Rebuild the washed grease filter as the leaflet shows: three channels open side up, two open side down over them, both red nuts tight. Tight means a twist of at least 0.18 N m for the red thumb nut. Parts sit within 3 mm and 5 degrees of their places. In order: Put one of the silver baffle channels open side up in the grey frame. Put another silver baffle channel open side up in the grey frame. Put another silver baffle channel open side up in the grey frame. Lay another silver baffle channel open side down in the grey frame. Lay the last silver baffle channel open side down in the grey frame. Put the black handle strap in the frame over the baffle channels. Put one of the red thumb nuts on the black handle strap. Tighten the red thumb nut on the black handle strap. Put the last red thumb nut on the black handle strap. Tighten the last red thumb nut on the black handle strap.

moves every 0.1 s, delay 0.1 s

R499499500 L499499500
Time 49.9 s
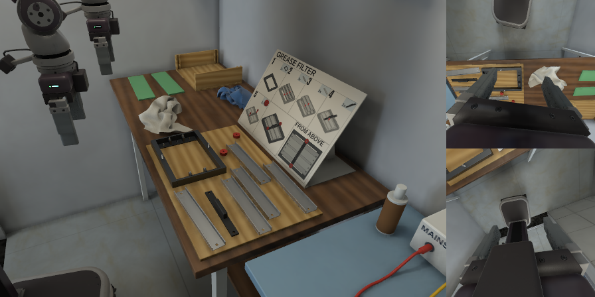C535 R422588395500600500521500402094e406463386 L420580465499600500478500598094e388461461

B503498502
B512493508
R500500499 B524487515
B536482522
B545477527
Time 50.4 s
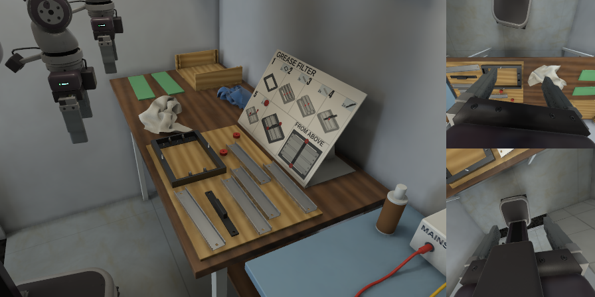C535 R431588396500600500525500403094e417463386 L426580466500600500474500597094e396461460

B551474532
B555472534
B556472534
B553473533
B547476530
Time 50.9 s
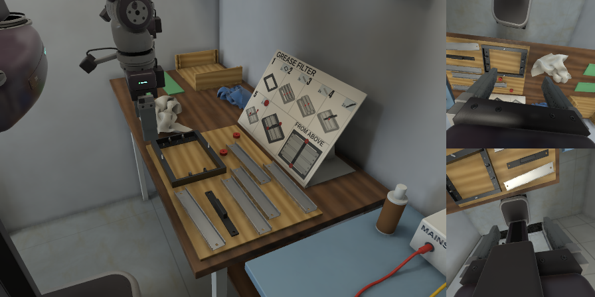C535 R465588400499600500536500407094e449463389 L452580470499600500463500593094e420461460

B540479525
B529485518
B517491510
hold
hold
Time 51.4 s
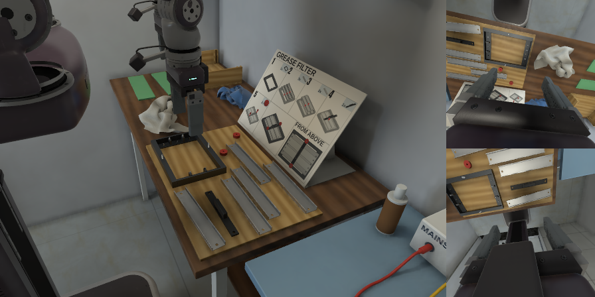C535 R480588404499600500541500409094e464463391 L462580472499600500457500590094e431461461

hold
L500500500
hold
hold
hold
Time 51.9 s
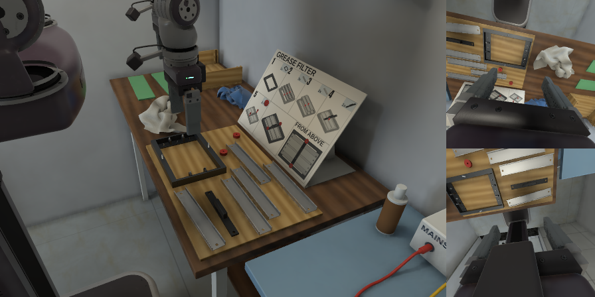C535 R479588404500600500541500409094e465463392 L462580472499600500457500590094e431461461

hold
hold
hold
R500501500 L500501500
R500506500e501506500 L500505500e501506500
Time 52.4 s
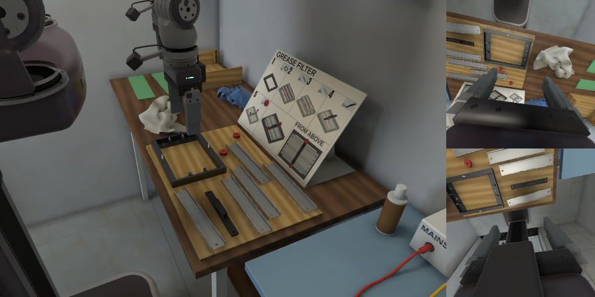C535 R479588404500600500541500409094e465463391 L461580472499600500457500590094e431461461

R500512499e500513499 L500512499e500513500
R499519499e500520500 L499519499e500520500
R498524499e502524502 L498525499e502524501
R498525499e502525502 L498525500e502524501
R499523500e501523501 L499522500e501523501
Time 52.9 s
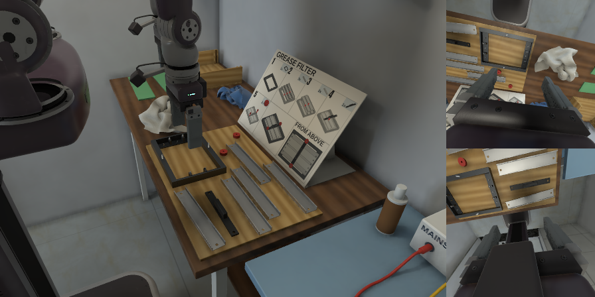C535 R479598404500600500541500409094e465471392 L461590472499600500457500590094e432469461

R500522500e501522500 L500521499e501522500
R499520499e500521500 L499520499e500521500
R499519499e500520500 L499519499e500521500
R499518499e500520500 L499518500e500520500
R499519499e500520500 L499519500e500520500
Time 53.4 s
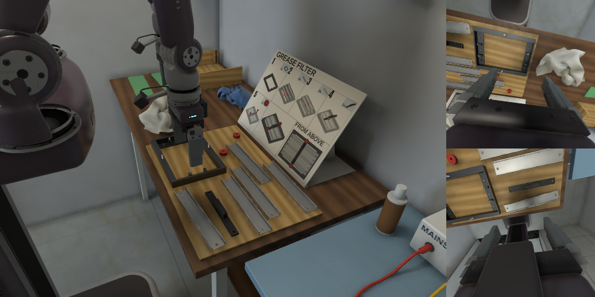C535 R479609404500600500541500409094e466483392 L462602472499600500457500590094e432481462

R499518500e499519499 L499518499e499520500
R499513500e496515497 L499513499e496516498
hold
R499500499
hold
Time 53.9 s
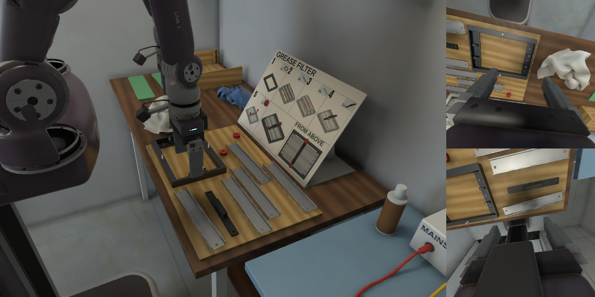C535 R479616404500600500541500409094e464491391 L461608472499600500457500590094e431489461

hold
hold
R500500499500504500460 L505502495500504500460
R500499497500509500460 L512505489500510500460
R502499494500516500460 L523510479500519500460
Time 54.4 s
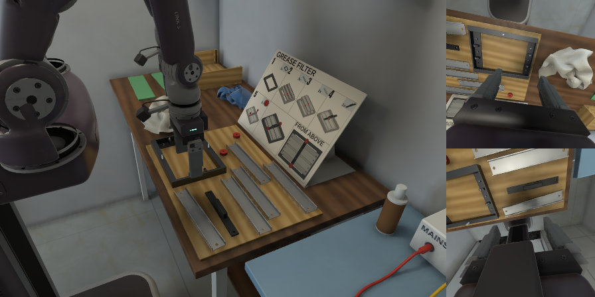C535 R479616404500600500538500407079e465491391 L463609471499600500461500592061e432489461

R503500492500524500460 L533514471500528500460
R505500490500533500460 L541517464500534499471
R506500488500540500483 L544519461499537499500
R508500485500545500500 L546520459499539499500
R509499483500548500500 L546520459499539499500
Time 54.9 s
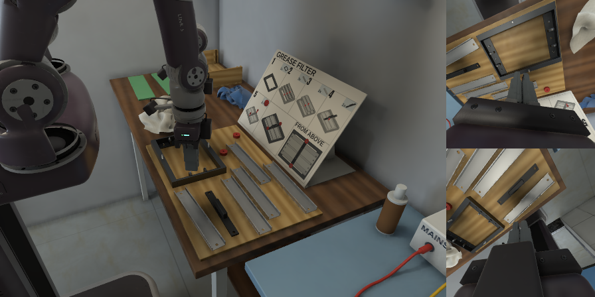C535 R482616399499600500482500402005e467491388 L483618454498600500517500599006e445500452

R512499478500549499500 L546520459500539499500
R514499473499548499500 L547520459499539499500
R516500470499547500500 L547520459499539498500
R517500469500544500500 L545521461499537498500
R516499471500536500500 L535529470499529498500
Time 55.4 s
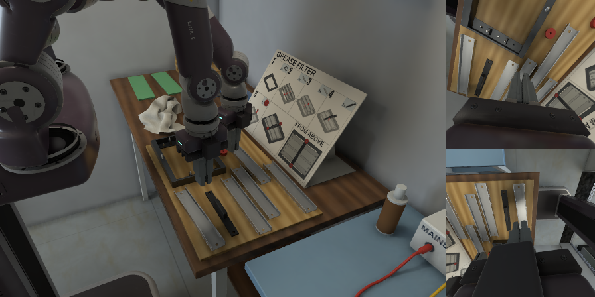C535 R490616385499600500412500453005e472491379 L508629433498600500577501563006e458520439

R512499476499528500500 L523535480499520499500
R508499485499520499500 L510531491499510499500
R505499491499512499500 L502521498499503498500
L500510500
R499499499499501500500 L499503500
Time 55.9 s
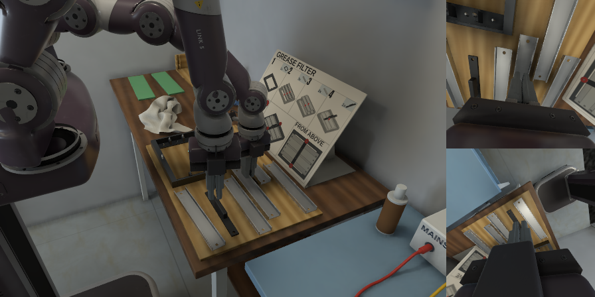C535 R495616376499600500400499492005e475492371 L517643426499600500591501542006e464542433

hold
hold
hold
L499499501
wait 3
R499499500
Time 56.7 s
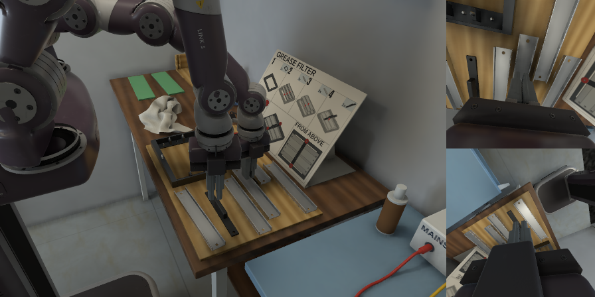C535 R495616376499600500400499492005e475492371 L517644426499600499591501542006e464542433

hold
R498498501 L498498501
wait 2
R499499500
hold
L499503501
L498510502500501500500
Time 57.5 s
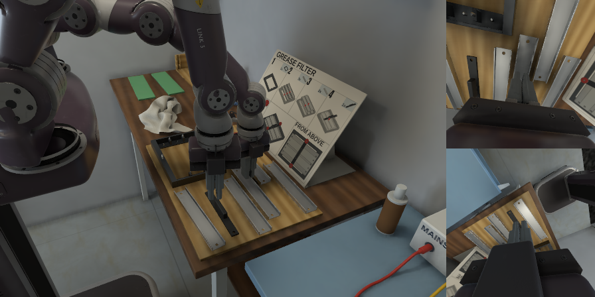C535 R495616376499600500400499492005e475492371 L517643426499600499591501542006e464542434

L498515502
L499515501
L499511500
hold
hold
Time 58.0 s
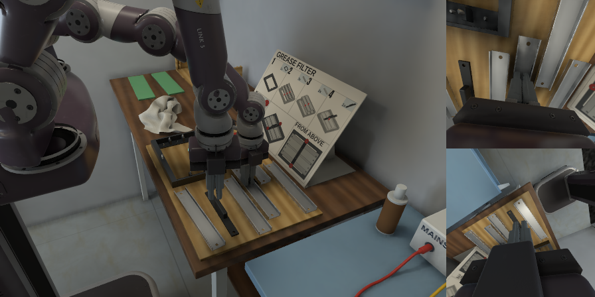C535 R495616376499600500400499492005e475492371 L516650426499600500591501542006e464548434

L499499501
hold
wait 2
L498499500500500500510
hold
hold
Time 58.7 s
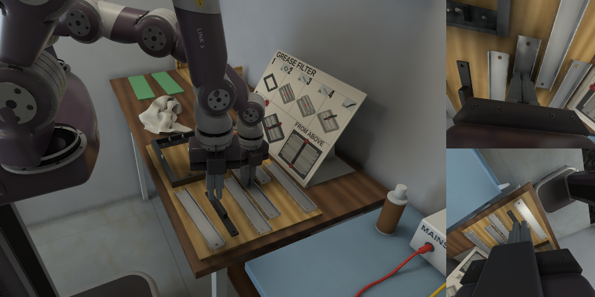C535 R495616376499600500400499492005e475492371 L516651426499600500591501542006e464548434

hold
hold
hold
R497501504500499500500 L499495501
R493504509500496500500 L499489501
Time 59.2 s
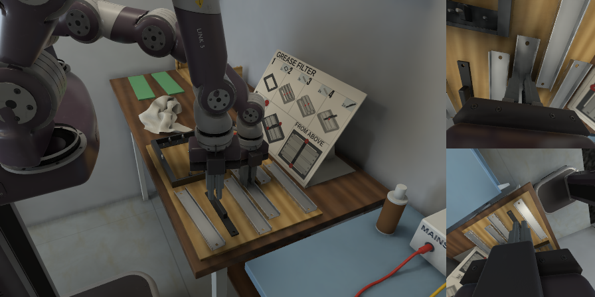C535 R495616376499600500400499492005e475492371 L516650426499600500591501542013e464548434

R487511519500491499500 L499476501
R479518531500486499500 L498462502
R473524540500481500500 L490459510500498500500
R470527546501478500500 L476468525500496500500
R473532542501480500500 L465481538500495500500
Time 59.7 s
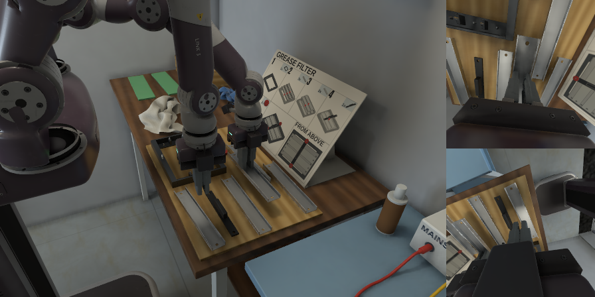C535 R485627393499600499407499464005e475500388 L512634431500600500590500544013e461529437

R479539529501485500500 L460491544500496501500
R487538515500491500500 L457497546500497501500
R494528505 L457499546
R498516500e500516501 L456499546501501501500e494490517
R499506499501500499500 L456499546501503501500e489485531
